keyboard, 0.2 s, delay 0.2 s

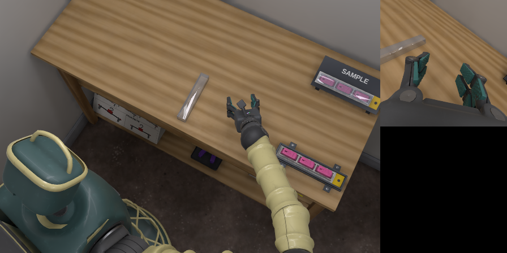R 138 1464 675, -10 59 80, 99 1 12, 72. Camera 1567, -3 93 37, 100 3 0

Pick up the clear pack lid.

> a7 w1 e2
